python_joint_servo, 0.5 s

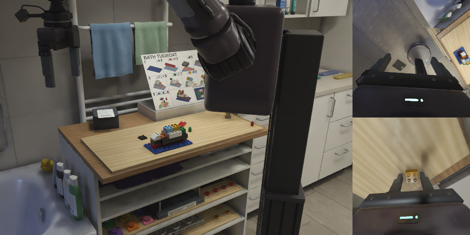R joints 84 106 -134 64 -43 21 47, 99 -727 33, 0 0 -100, 16 -99 0, 46. L joints 150 32 -135 102 -75 45 146, 470 208 424, 0 0 -100, 0 -100 0, 110. Torso joints 846. Base. Camera 29 937 618, 19 -92 -35, -98 -21 1
right.servo_j([1.468, 1.849, -2.347, 1.122, -0.757, 0.363, 0.827])
right.gripper.move(0.046)
left.servo_j([2.612, 0.560, -2.353, 1.783, -1.306, 0.786, 2.552])
left.gripper.move(0.110)
torso.move(0.846)
base.move(0.000, 0.000, 0.000)

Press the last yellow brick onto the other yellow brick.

right.servo_j([1.467, 1.846, -2.348, 1.117, -0.757, 0.368, 0.826])
right.gripper.move(0.000)
